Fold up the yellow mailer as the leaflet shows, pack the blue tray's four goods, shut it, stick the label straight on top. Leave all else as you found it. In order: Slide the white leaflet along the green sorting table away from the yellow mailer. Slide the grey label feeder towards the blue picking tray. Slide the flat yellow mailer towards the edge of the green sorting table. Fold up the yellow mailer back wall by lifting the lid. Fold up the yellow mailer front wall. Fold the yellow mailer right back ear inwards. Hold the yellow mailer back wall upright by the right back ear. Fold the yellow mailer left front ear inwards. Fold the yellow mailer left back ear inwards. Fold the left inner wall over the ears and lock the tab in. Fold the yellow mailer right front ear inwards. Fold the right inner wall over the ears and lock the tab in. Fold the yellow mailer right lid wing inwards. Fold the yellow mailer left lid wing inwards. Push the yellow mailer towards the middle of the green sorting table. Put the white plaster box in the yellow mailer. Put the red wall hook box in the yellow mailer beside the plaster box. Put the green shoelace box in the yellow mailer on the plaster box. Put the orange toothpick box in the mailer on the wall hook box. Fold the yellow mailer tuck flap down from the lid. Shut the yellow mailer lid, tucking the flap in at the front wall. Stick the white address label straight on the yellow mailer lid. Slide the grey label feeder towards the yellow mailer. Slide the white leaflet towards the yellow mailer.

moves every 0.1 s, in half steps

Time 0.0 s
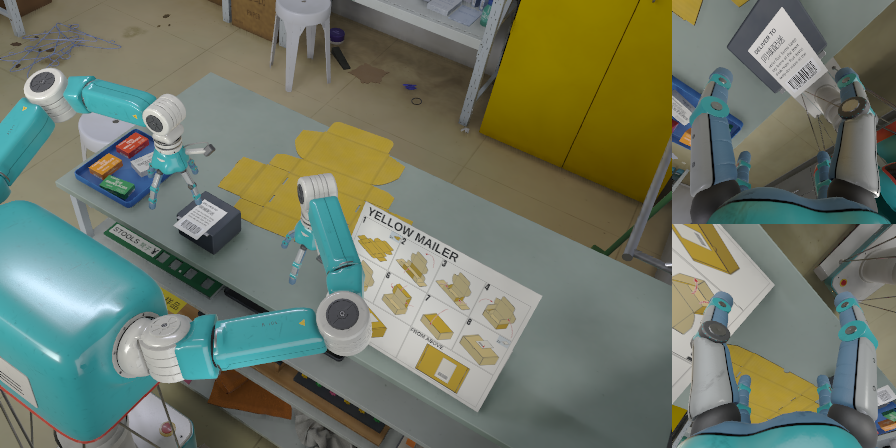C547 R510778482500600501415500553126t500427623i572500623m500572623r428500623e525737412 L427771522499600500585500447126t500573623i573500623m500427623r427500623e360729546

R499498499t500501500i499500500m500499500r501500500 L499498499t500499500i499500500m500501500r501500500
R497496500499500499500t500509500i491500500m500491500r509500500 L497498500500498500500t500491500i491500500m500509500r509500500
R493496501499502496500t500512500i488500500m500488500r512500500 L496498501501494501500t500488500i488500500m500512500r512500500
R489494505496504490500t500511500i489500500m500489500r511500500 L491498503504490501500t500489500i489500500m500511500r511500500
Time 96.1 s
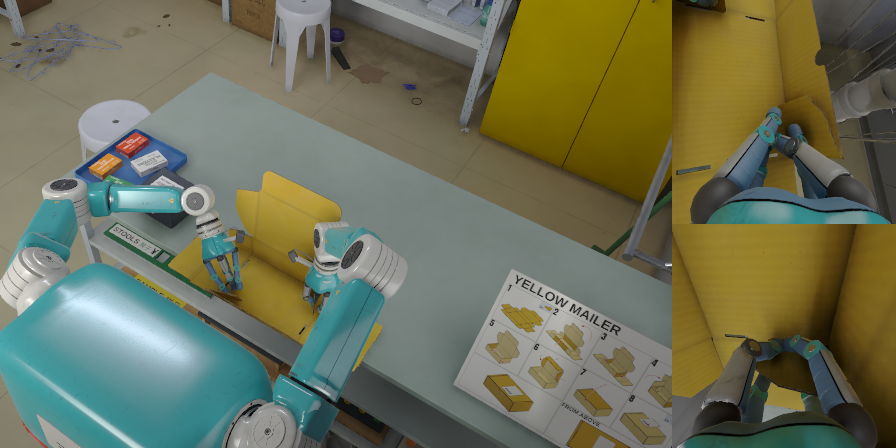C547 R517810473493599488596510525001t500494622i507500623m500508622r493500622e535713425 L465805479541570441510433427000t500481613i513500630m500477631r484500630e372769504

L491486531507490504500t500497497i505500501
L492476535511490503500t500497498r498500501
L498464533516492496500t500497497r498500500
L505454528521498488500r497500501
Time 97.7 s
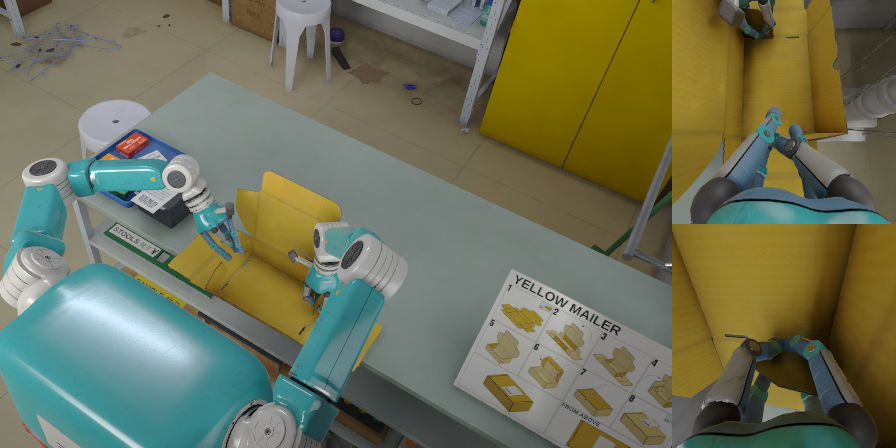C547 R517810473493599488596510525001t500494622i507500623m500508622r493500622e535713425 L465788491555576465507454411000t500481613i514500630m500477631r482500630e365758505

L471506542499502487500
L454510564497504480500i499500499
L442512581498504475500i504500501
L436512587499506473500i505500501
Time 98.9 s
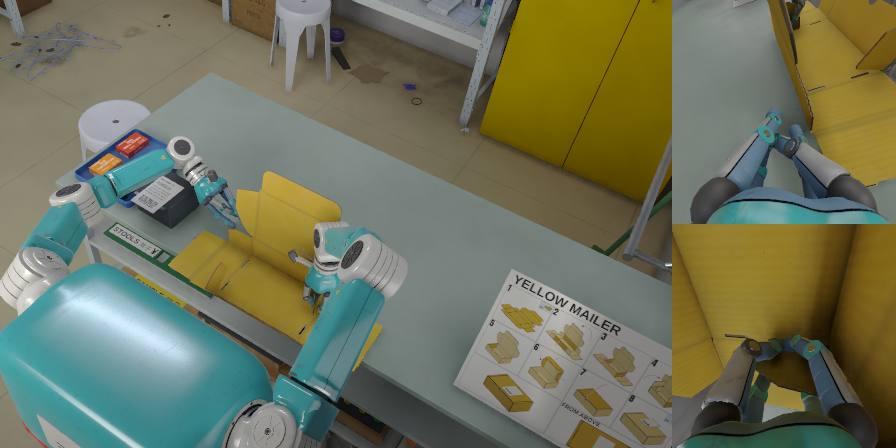C547 R517810473493599488596510525001t500494622i507500623m500508622r493500622e535713425 L463802529569550448470454416000t500481613i514500630m500477631r482500630e377773503

L542522498
L521512499i499500499
L507504502
Li499500499
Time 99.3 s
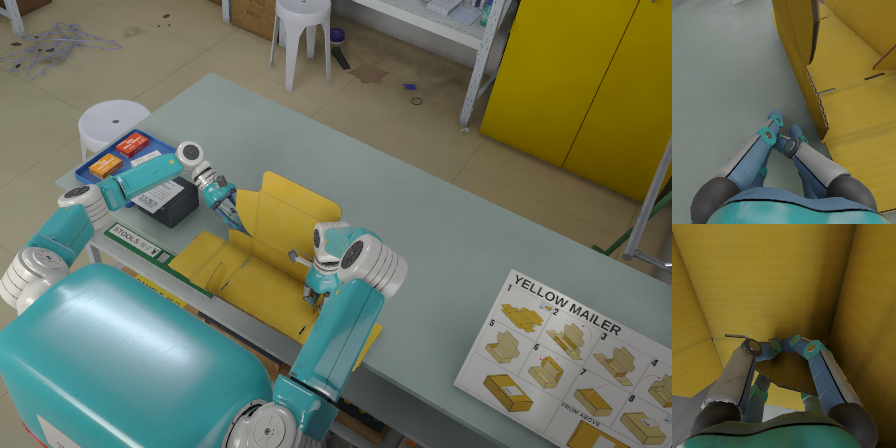C547 R517810473493599488596510525001t500494622i507500623m500508622r493500622e535713425 L467804528569550448470454416000t500481613i510500629m500477631r482500630e381774503

Li507500501
L499502501i509500502
L489502491500496500500
L476502478500492500500
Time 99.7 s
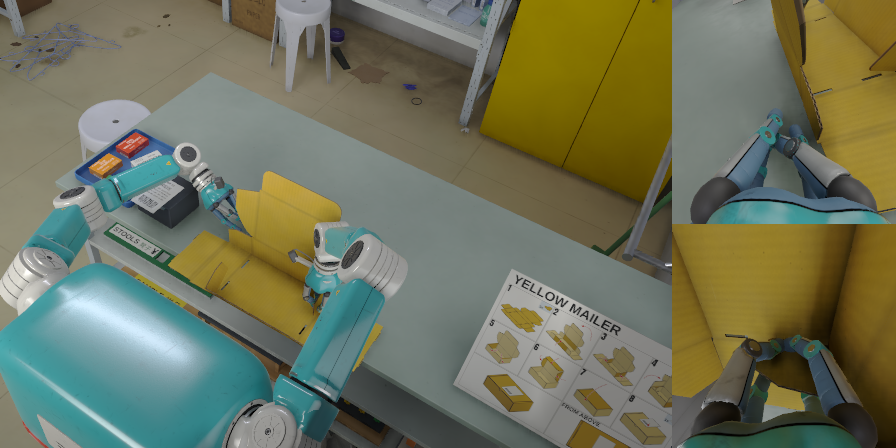C547 R517810473493599488596510525001t500494622i507500623m500508622r493500622e535713425 L465804526570550450472455415000t500481613i512500630m500477631r482500630e378774503

L465502467500490500500e421508485
L462504456499488501500
L470506446500488503500
L483506439501488504500
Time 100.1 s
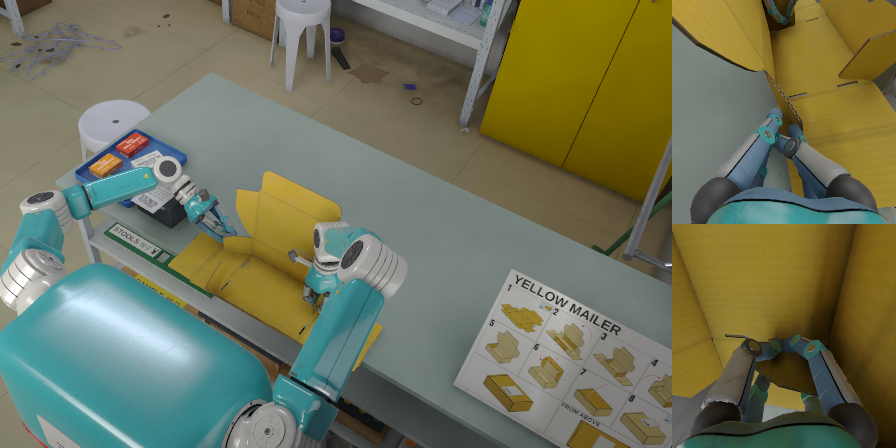C547 R517810473493599488596510525001t500494622i507500623m500508622r493500622e535713425 L458805516574552457480455413000t500481613i512500630m500477631r483500630e361776499

L500506436501488504500
L512508441501488504500
L519508454501490504500r499500501
L519508471501494504500
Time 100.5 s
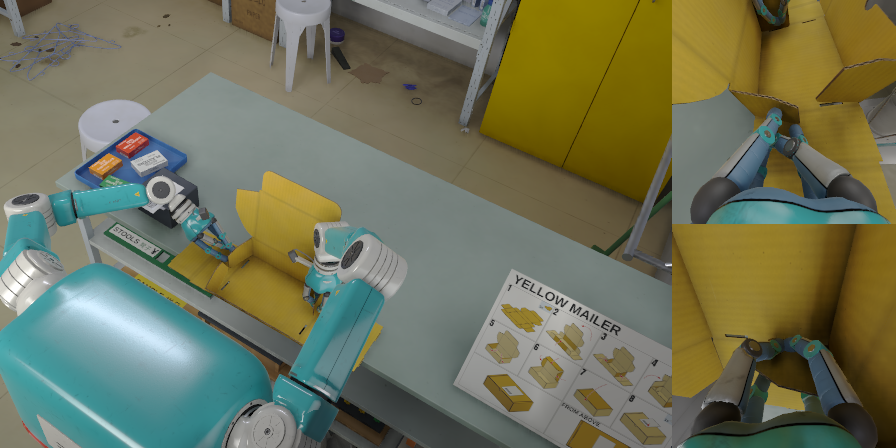C547 R517810473493599488596510525001t500494622i507500623m500508622r493500622e535713425 L460806504576555464489456411000t500481613i513500630m500477631r481500631e353775496

L513504487i506500501
Li507500501
L504502501500500500500i508500501r499500500
Li509500501r500500499
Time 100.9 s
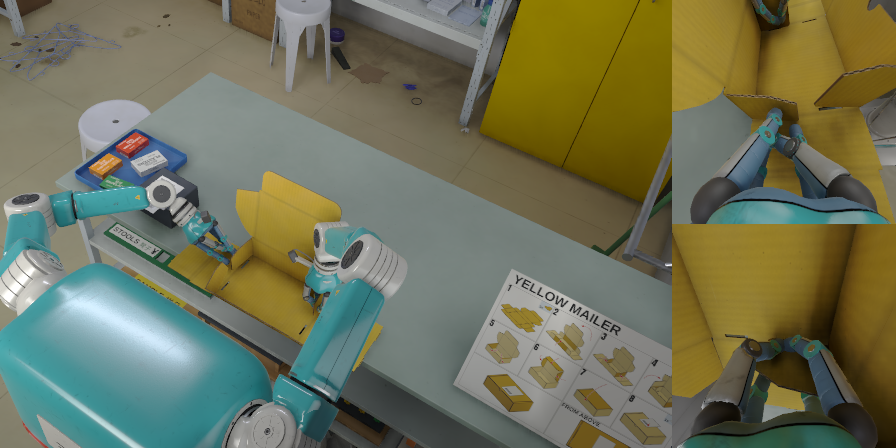C547 R517810473493599488596509525001t500494622i507500623m500508622r493500622e535713425 L460807503576555465491456411000t500481613i513500630m500477631r482500631e353775496

Li509500501r499500500
L507502499499500501500i509500500r500500499
L517504492499498501500i510500500r500500501
L528506486500494503500i510500500
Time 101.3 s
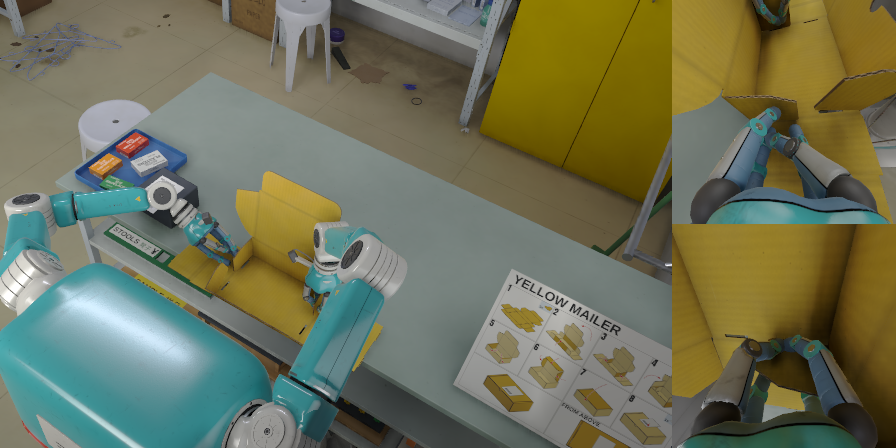C547 R517810473493599488596509525001t500494622i507500623m500508622r493500622e535713425 L462807502576555466492456411000t500481613i514500628m500477631r482500631e353775496

L544508479501490504500
L557508475503490506500i512500503
L567506480501490507500i518500505
L554500498501490504500i514500503
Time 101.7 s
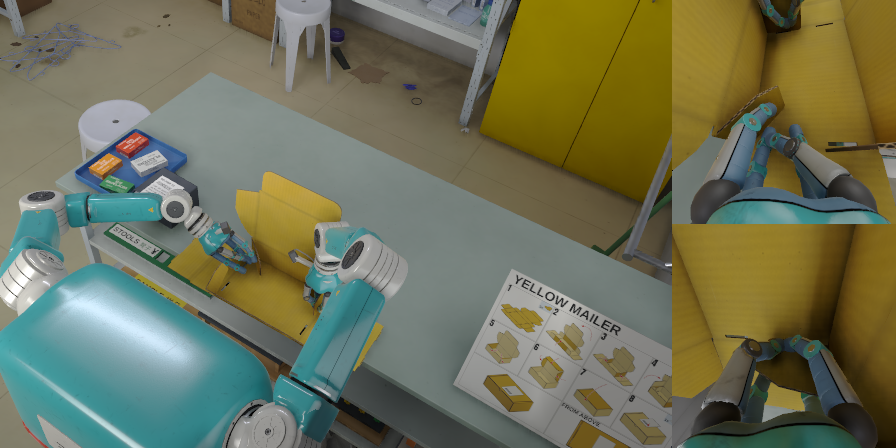C547 R517810473493599488596509525001t500494622i507500623m500508622r493500622e535713425 L472808498576559473501457410000t500481613i523500630m500477631r482500631e360775498

L538500508500492503500i504500501
L527500507500494503500i500500501
L514502506
Li498500500
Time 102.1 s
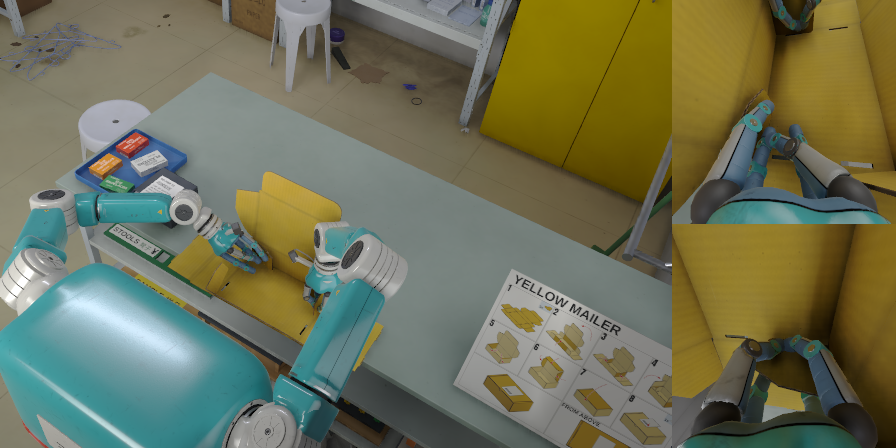C547 R517810473493599488596509525001t500494622i507500623m500508622r493500622e535713425 L477808499576560476505458410000t500481613i524500631m500477631r482500631e365775500

Li498500500
L501500504i498500500
Li498500500m500504499
Li498500500
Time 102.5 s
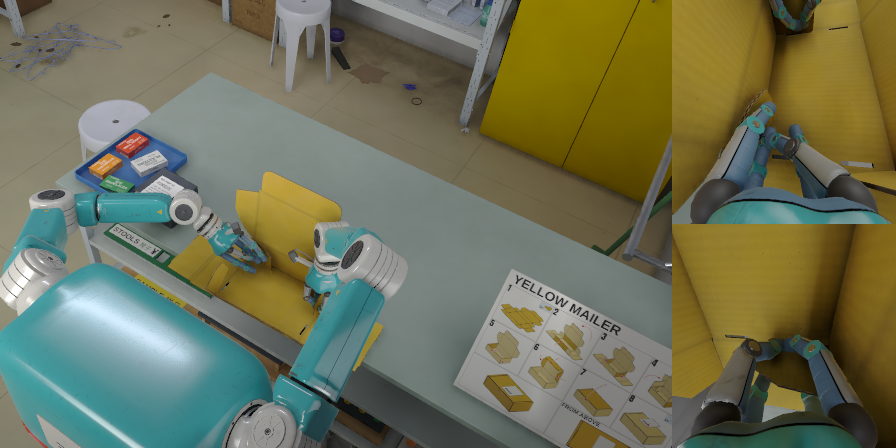C547 R517810473493599488596509525001t500494622i507500623m500508622r493500622e535713425 L476808499576560476505458410000t500481613i521500631m500477631r482500631e365775500

Li496500500
Li499500500
Li497500500
hold
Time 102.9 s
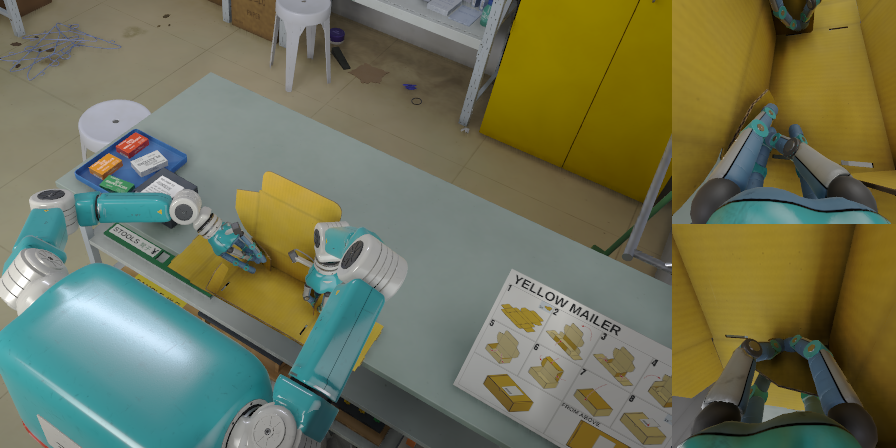C547 R517810473493599488596509525001t500494622i507500623m500508622r493500622e535713425 L476808499576560476505458410000t500481613i519500631m500477630r482500631e365775500

L494502503500502500500i499500500
L479500498499504499500
L469490494499504501500
L472470491501502507500
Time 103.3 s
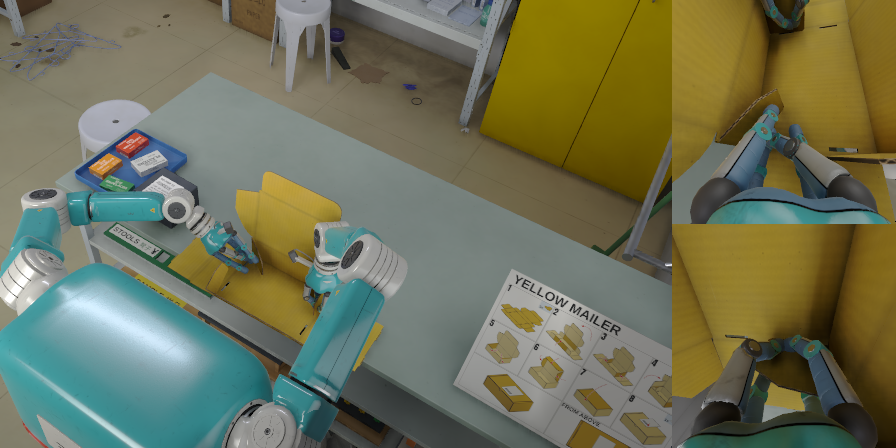C547 R517810473494599488596509525001t500494622i507500623m500508622r493500622e535713425 L471806497575560474503458410000t500481613i517500631m500477630r482500631e361774499

L478444488503500514500i501500500
L486418486502496523500
L492414486501494524500i503500500
L496434490503494520500i502500500e514438520
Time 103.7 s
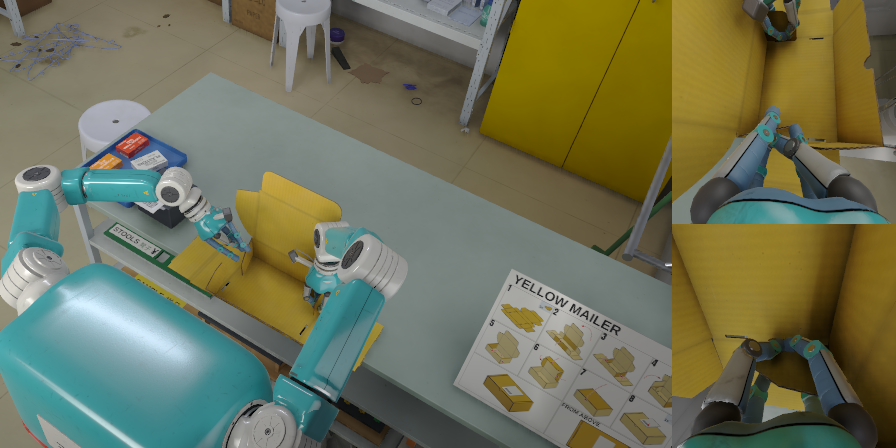C547 R517810473493599488596509525001t500494622i507500623m500508622r493500622e535713425 L468791494566572478512461409000t500481613i515500630m500477630r482500631e360761503

L489460494500494511500t500497497i504500501
L472480500494494503500t500497498i504500501
L446494505490490496500t500497497
L418498504487484490500t500498498i503500500
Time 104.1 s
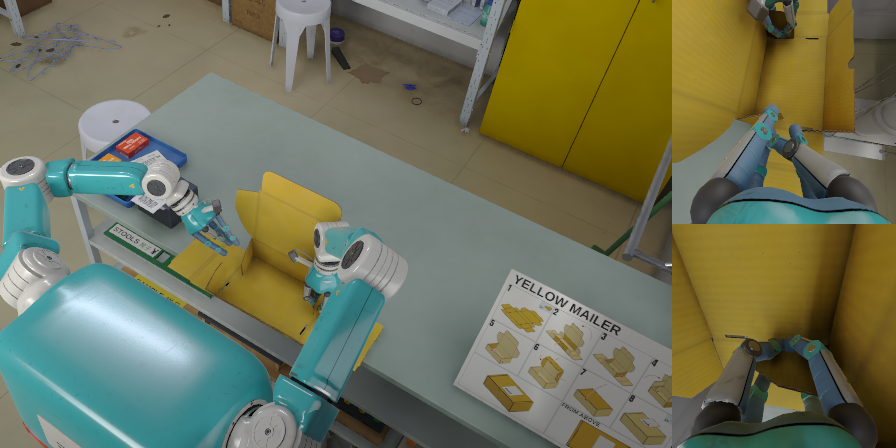C547 R517810473493599488596509525001t500494622i507500623m500508622r493500622e535713425 L459787494567571480518457411000t500480613i518500631m500477630r482500631e354755502

L399496506486480488500i503500500
L392494504485480487500
L405494503486482488500i502500500
L429496505489486491500
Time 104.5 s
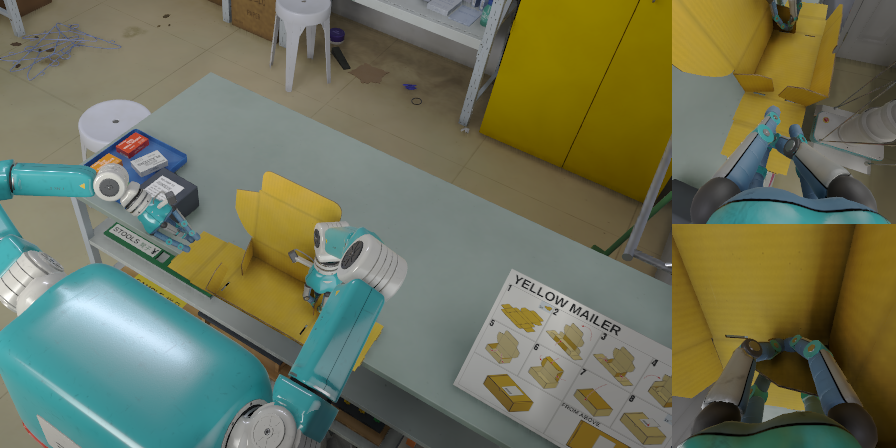C547 R517810473493599488596509525001t500494622i507500623m500508622r493500622e535713425 L437785494576563484527447420000t500481613i515500630m500477630r482500631e329745487

L457498505493492496500t500497497
L483500505496498499500t500497498i504500501
Li504500501
Lt500498498
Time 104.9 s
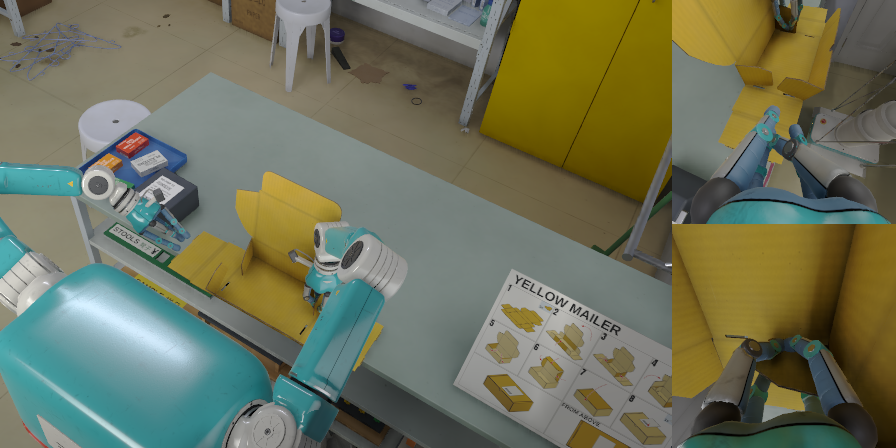C547 R517810473493599488596509525001t500494622i507500623m500508622r493500622e535713425 L434785494577561484527444422000t500480613i517500631m500477630r482500631e325739482

Li503500500
Lt500499499m500501500r498500500
Lt500518511i514500501m500488501r485500501
Lt500546519i536500500m500469499r465500499
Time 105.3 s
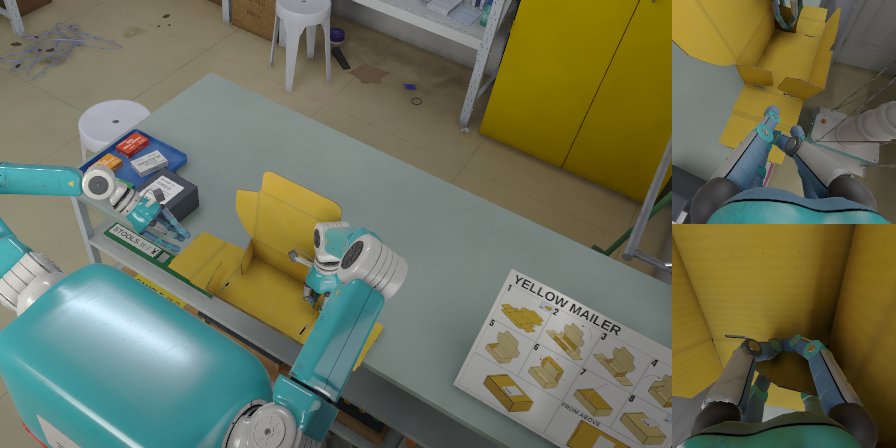C547 R517810473493599488596509525001t500494622i507500623m500508622r493500622e535713425 L434785494577561484527444422004t500489619i520500631m500472631r476500631e325739482

Lt500571515i548500496m500456494r453500494
Lt500572500i546500492m500460491r458500491
Lt500548493i533500491
Lt500526492i520500492m500488495r486500495
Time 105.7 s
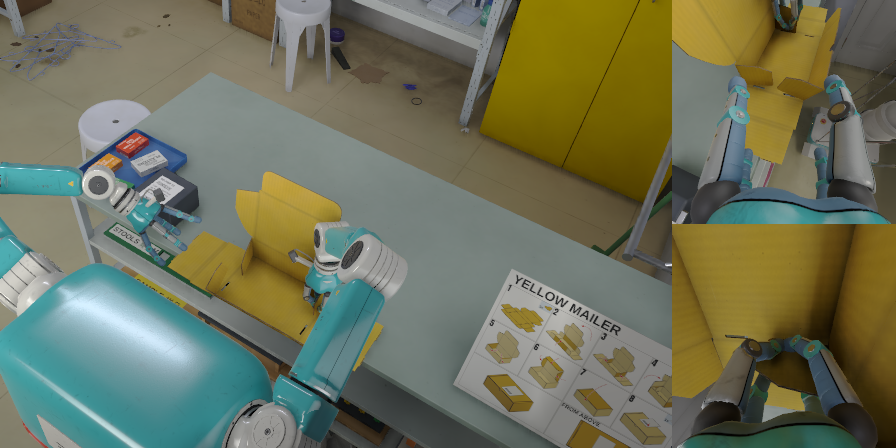C547 R517810473493599488596509525001t500494622i507500623m500508622r493500622e535713425 L434785494577561484527444422123t500566626i563500628m500430624r431500624e325739482

Li512500494m500496498
Lt500504498i508500496
L501502504t500493499i498500496m500508500r507500500
L499504504499498499500t500488499i493500497m500512500r512500500
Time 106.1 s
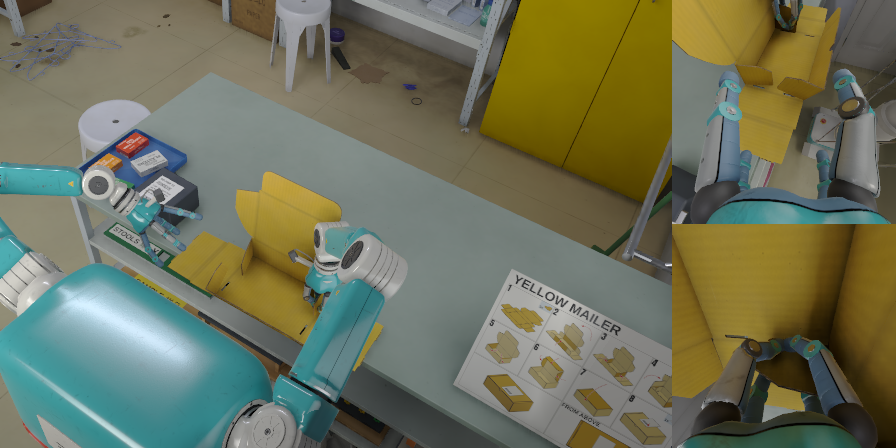C547 R517810473493599488596509525001t500494622i507500623m500508622r493500622e535713425 L433785494577561484527444422122t500568624i565500627m500432624r432500624e325740482

L496508504499496496500t500489500m500512500
L493512504500494494500t500491499i496500497m500511499r510500499
L487516504500492492500t500493500i492500499m500511500r510500500
L483522505499490487500t500495500i490500499m500512500r511500500
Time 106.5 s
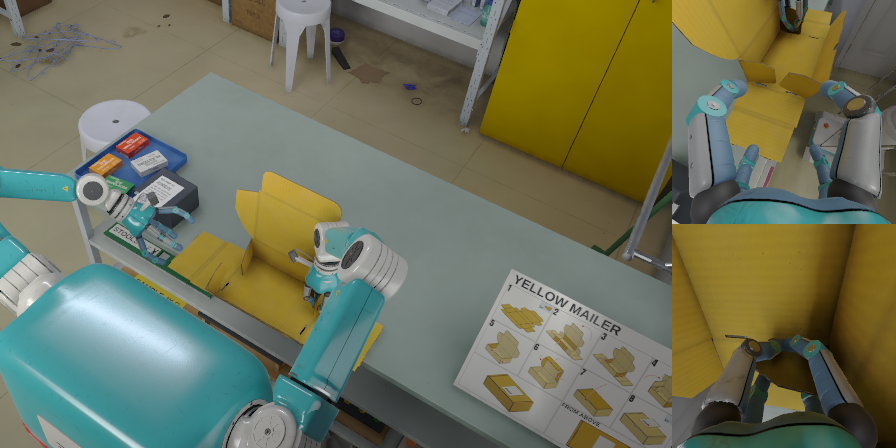C547 R517810473493599488596509525001t500494622i507500623m500508622r493500622e535713425 L431788494581557488528443423096t500556623i556500623m500446623r445500623e323738479

L480526505500488486500t500495500i489500500m500512500r512500500
L480526505500488486500t500493500i489500500m500512500r511500500
L480526505500488486500t500492500i488500500m500512500r511500500
L479526507500488486500t500492500i488500500m500512500r512500500e476538467
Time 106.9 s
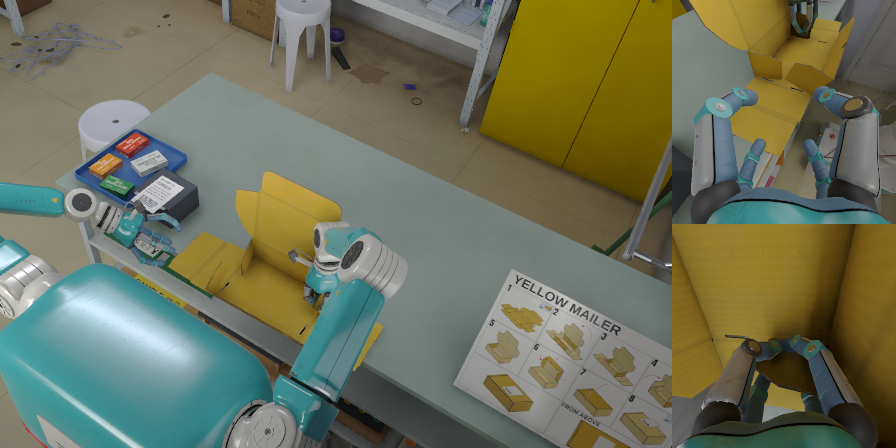C547 R517810474493599488596509525001t500494622i507500623m500508622r493500622e535713425 L426793495588547496529440426074t500548623i543500623m500460623r458500623e318741473

L479526507500488486500t500492500i488500500m500512500r512500500e474544464
L479526507499488484500t500492500i488500500m500512500r512500500
L479526507499488484500t500489500i488500500m500512500r513500500
L479528504499488487500t500488500i487500500m500508500r512500500
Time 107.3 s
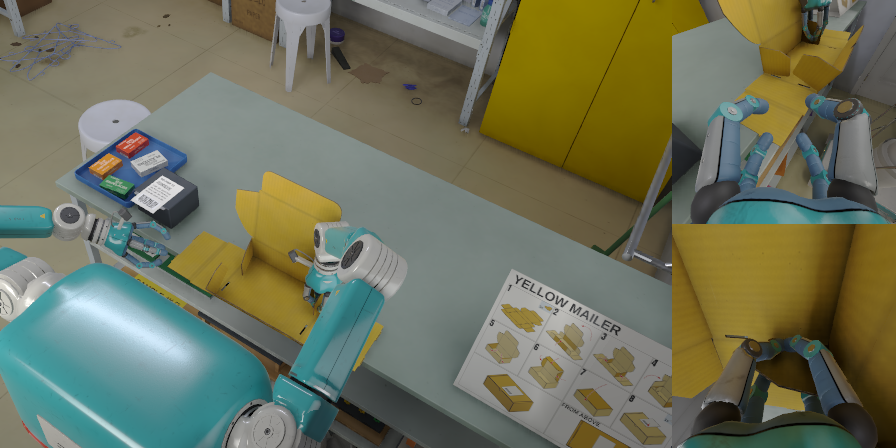C547 R517810474494599488596509525001t500494622i507500623m500508622r493500622e535713425 L421798496593537504528436428049t500537624i529500623m500474623r472500624e312753464

L479526504499488487500t500487500i494500500m500505500r506500500
L480526505500488486500t500487500i494500500m500504500r505500500
L480528505500488486500t500496499i493500498m500507498r507500498
L480528505500488486500t500488495i478500491m500521491r521500491
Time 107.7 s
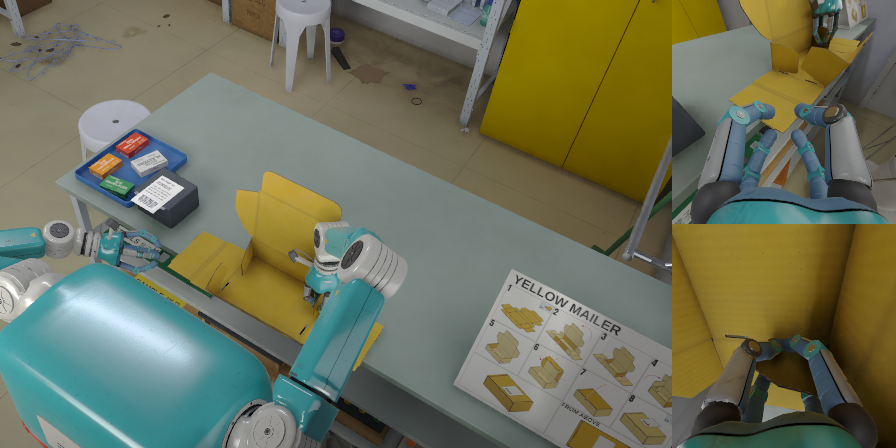C547 R517810474493599488596509525001t500494622i507500623m500508622r493500622e535713425 L417804497595527512528433431030t500525623i520500623m500481622r481500623e310767452

L482530507499488487500t500496499i496500499m500504499r504500499
L486536505499490487500t500489496i489500495m500510495r511500494
L489544505499492490500t500504502i508500503m500492503r492500503
L494550506499494493500t500503502i509500503m500491503r491500503
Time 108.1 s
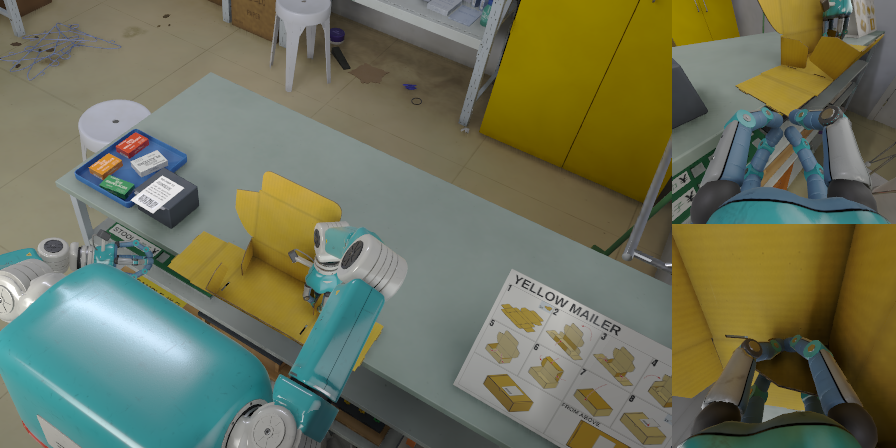C547 R517810474493599488596509525001t500494622i507500623m500508622r493500622e535713425 L413812498596519519527431433018t500518621i513500620m500487620r488500620e312780440

L500554506i510500504m500490504
L506554506r494500502
L508550506500498500500
L511544506e518528499
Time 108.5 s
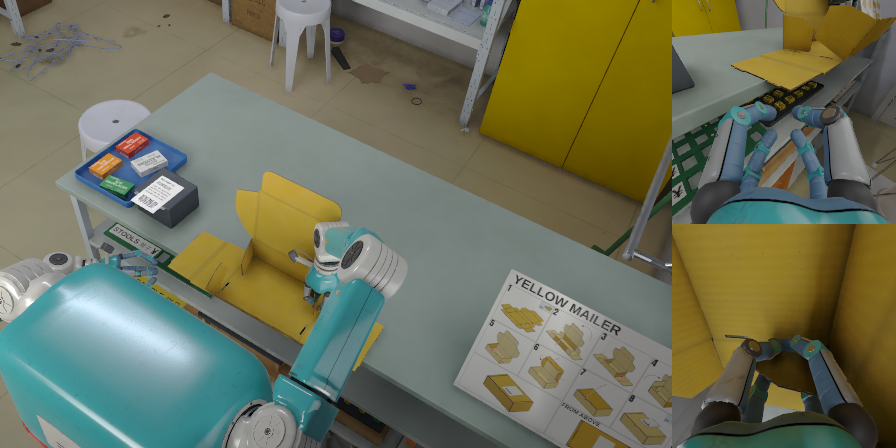C547 R517810474493599488596509525001t500494622i507500623m500508622r493500622e535713425 L414823498596517521527430433028t500521623i521500623m500480623r480500623e316789437

L517536506
L521526507
L528516509
L534508509
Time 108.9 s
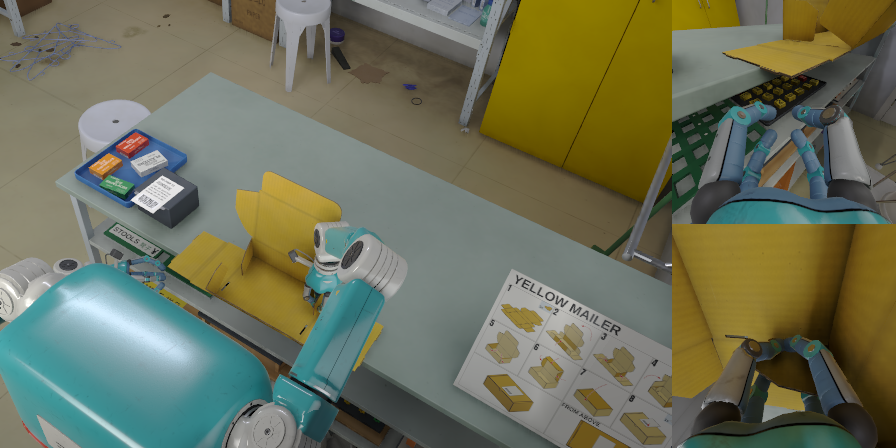C547 R517810474493599488596509525001t500494622i507500623m500508622r493500622e535713425 L419828499596517521527430433028t500521623i521500623m500480623r480500623e320794439

L531502509
L523500506
L520498506
L524498507
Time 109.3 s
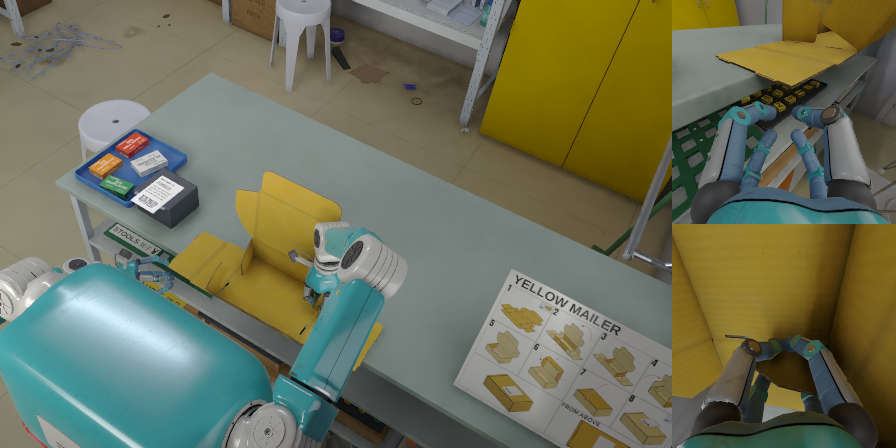C547 R517810474493599488596509525001t500494622i507500623m500508622r493500622e535713425 L424828500596517521527430433028t500521623i521500623m500480623r480500623e322795442

L525498509
L528498509
L524498507
hold
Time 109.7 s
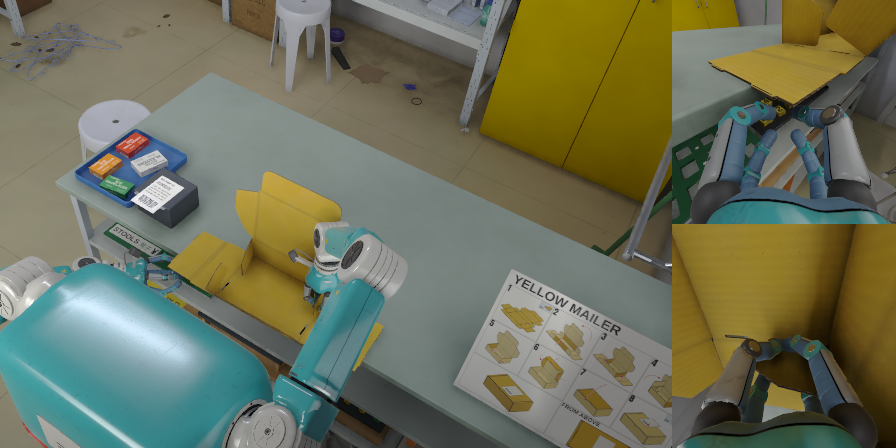C547 R517810474493599488596509525001t500494622i507500623m500508622r493500622e535713425 L428827501596517521527430433028t500521623i521500623m500480623r480500623e324796446

L504500504
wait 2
R501526496
R500516497
R500506497
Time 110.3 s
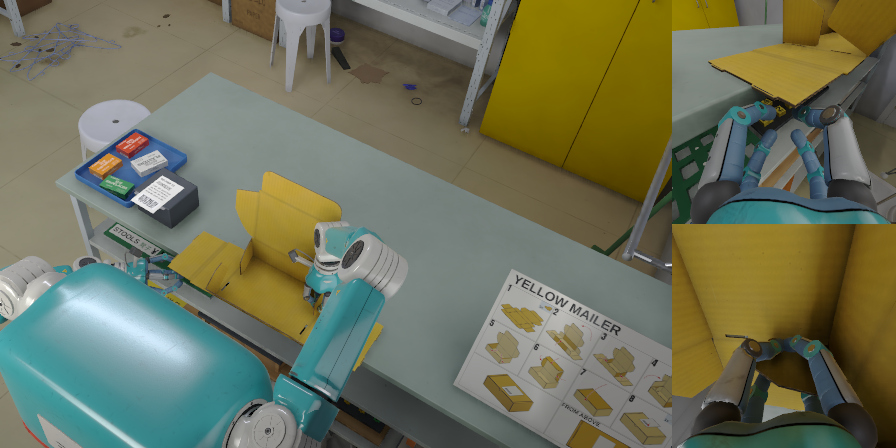C547 R517810474493599487596510525001t500494622i507500623m500508622r493500622e535713425 L429828501596517521527430433028t500521623i521500623m500480623r480500623e324796446

R501500499
R500500497
R500500497
hold
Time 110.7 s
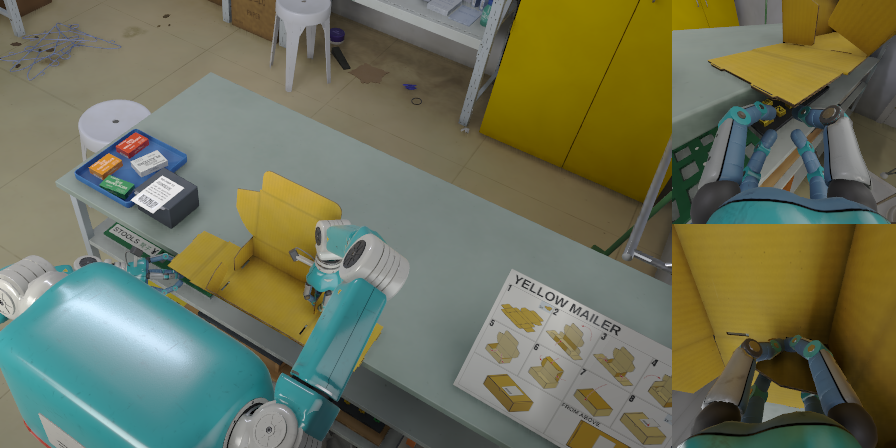C547 R517809474493599486596511525001t500494622i507500623m500508622r493500622e536713425 L429828501596518521527430434028t500521623i521500623m500480623r480500623e324796446

hold
R499512496
R499522496
R499530496
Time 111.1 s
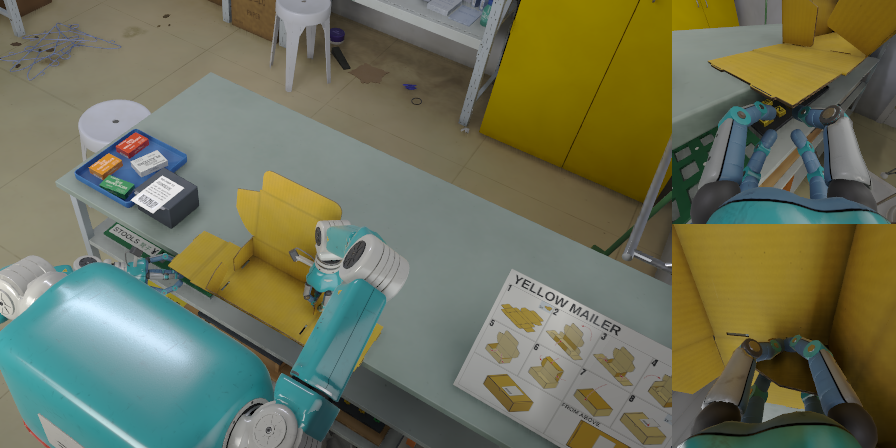C547 R517809474493599486596511525001t500494622i507500623m500508622r493500622e536714425 L429827501596517521527430433028t500521623i521500623m500480623r480500623e324796446

R499536496
hold
R501534496
hold
hold
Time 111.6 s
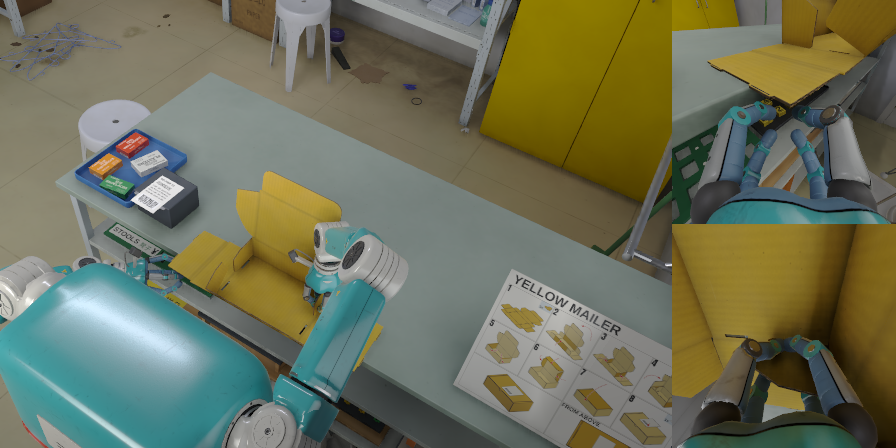C547 R517810473493599488596509525001t500494622i507500623m500508622r493500622e536714425 L428827501596517521527430433028t500521623i521500623m500480623r480500623e324796446

L501478504500504500500
L500456506499510501500t500503500i503500500m500497500r497500500
L501436507499520504500
L503426509500528508500t500502500
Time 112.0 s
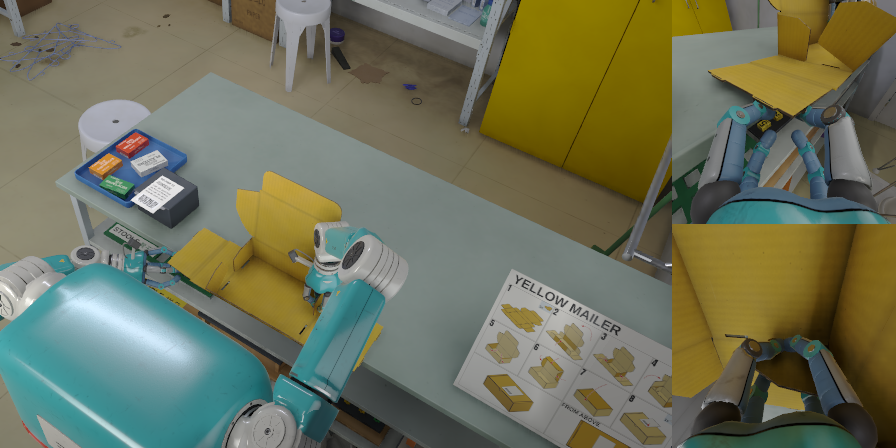C547 R517810473493599488596509525001t500494622i507500623m500508622r493500622e536714425 L428820501597519513523430432032t500523623i522500623m500478623r478500623e321790452

L507428507500532511500
L511438506500536511500t500505500i505500500m500495500r495500500
L518444505500538511500t500506500e513440574
L524448505501536513500t500506500
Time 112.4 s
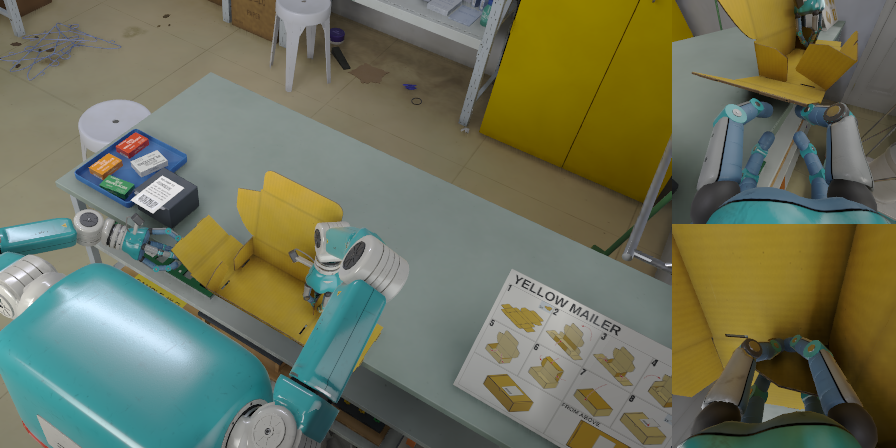C547 R517810473493599488596510525001t500494622i507500623m500508622r493500622e536714425 L430806501596527488510432427038t500526623i526500623m500474623r474500623e321776468

L528448500501536513500t500505500
L533448496501536513500t500508500i505500500m500495500r495500500
L545454487503534514500t500508501
L557462475504532513500t500509501i505500500m500495500r494500500
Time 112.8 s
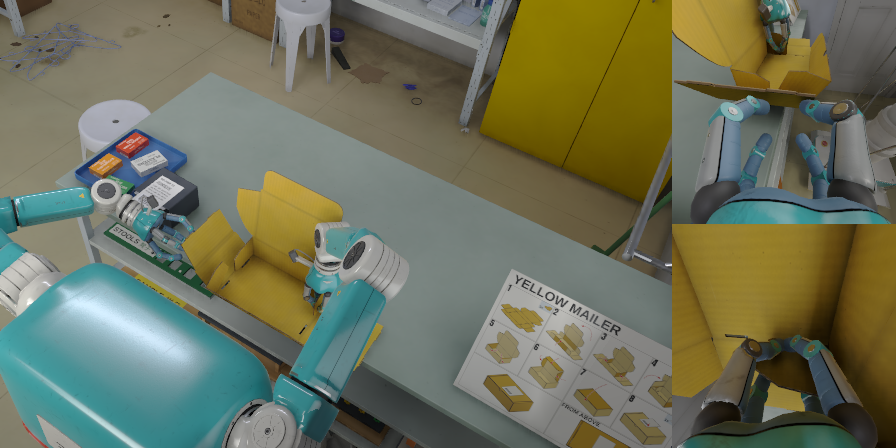C547 R517810473493599488596510525001t500494622i507500623m500508622r493500622e536713425 L435797500588535467498434425047t500531622i530500623m500471623r471500623e329768482

L563470467503526509500t500510501i506500500m500494500r494500500
L563478467501516504500t500509500
L556488471500508503500
L544494477i504500500m500496500r496500500
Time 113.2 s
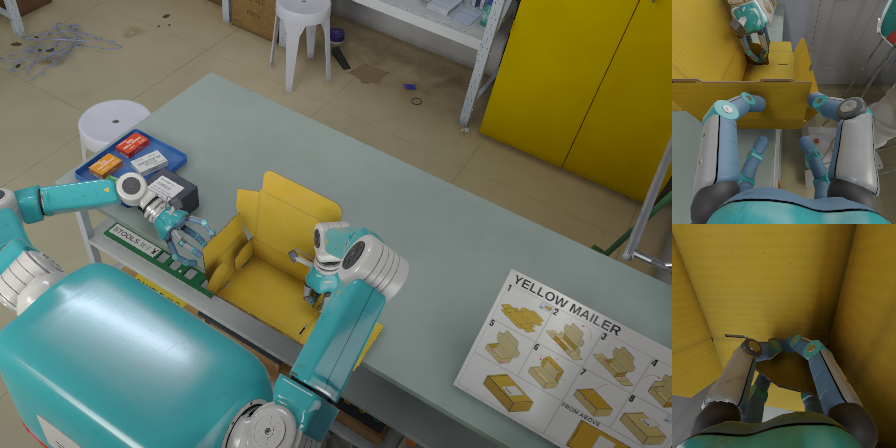C547 R517810474493599488596510525001t500494622i507500623m500508622r493500622e536713425 L448791491579541454489435425064t500542623i536500623m500464623r464500623e339768491

L524502476500498497500t500498500i505500500
L507506476t500499500i507500500m500495500r495500500
L499508476499498496500i507500500
L499508476499498496500t500503500i508500500m500494500r494500500
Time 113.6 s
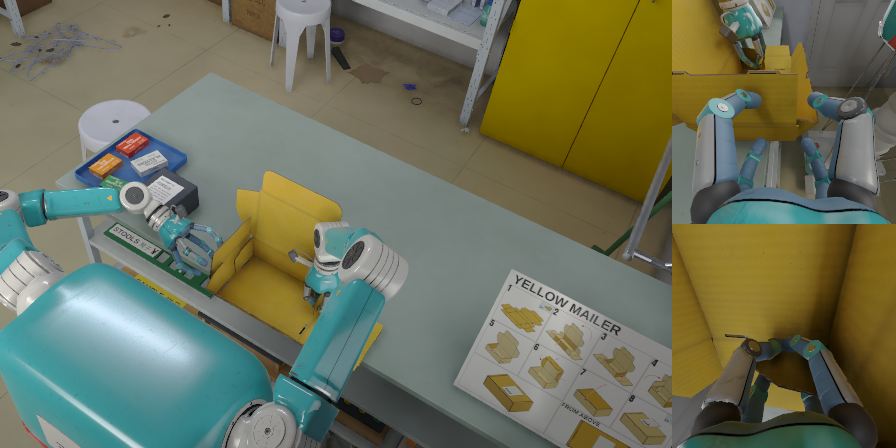C547 R517810474493599488596509525001t500494622i507500623m500508622r493500622e536713425 L451792485580539455488435424068t500542623i542500623m500460623r460500623e339770490

L499510476499496496500i507500500
L500508477499494496500t500504500i507500500m500495500r495500500
L506510483502486493500
L511512489504474490500t500504500i505500500m500495500r496500500
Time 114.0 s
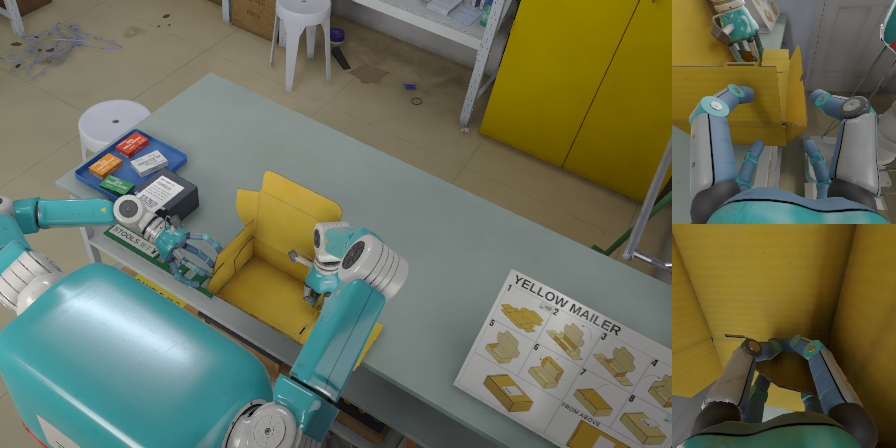C547 R517810474493599488596509525001t500494622i507500623m500508622r493500622e536713425 L451794480585535460490436424077t500545623i550500623m500455623r455500623e336771487

L514512492506468489500e480488488
L516510493507470490500t500501500i500500501m500499500r499500500e489474503
L516506502507478496500i498500500e503456520
L515500510507488504500i496500500e514446531
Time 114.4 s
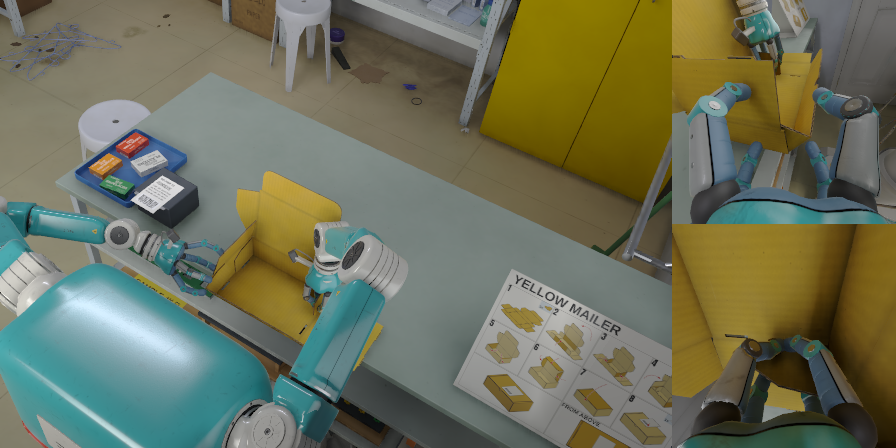C547 R517810474493599488596509525001t500494622i507500623m500508622r493500622e536714425 L454796479593531480503440420082t500548623i552500623m500452623r453500623e333766487

L515498513508492509500t500498500i499500500m500502500r502500500e518460527
L518498513510492510500t500499500i499500500m500501500r501500500e514502512
L521500519511488511500t500494500i492500500m500508500r509500500e513540499
L518500519508488511500t500494500i490500500m500510500r510500500e510542496
